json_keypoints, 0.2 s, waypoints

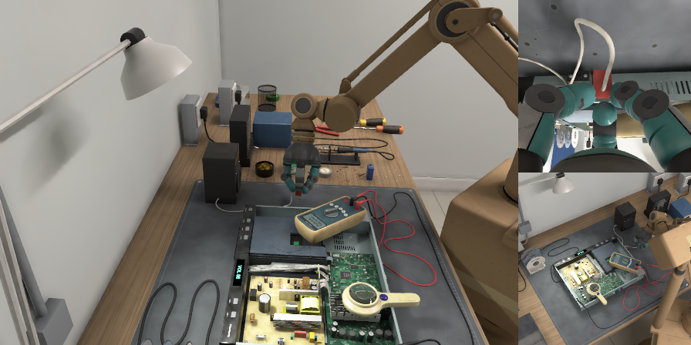R 485 373 857, -32 37 -87, -94 -24 24, 9, tips 0 -20 118, 14 8 120, -8 4 113. Camera -170 1083 1471, 65 -56 -51, -65 -76 0
{"arm": {"points": [523.0, 328.5, 961.6, 498.7, 376.0, 853.2, 471.4, 369.1, 860.1], "thumb": [0.0, -20.3, 117.8], "index": [13.7, 7.9, 119.8], "middle": [-7.5, 4.3, 112.6]}}

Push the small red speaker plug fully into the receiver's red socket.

{"arm": {"points": [524.4, 330.7, 961.4, 494.7, 378.0, 854.7, 475.9, 373.1, 859.6], "thumb": [0.0, -11.3, 112.8], "index": [1.0, 0.6, 109.7], "middle": [-5.0, 2.8, 110.2]}}
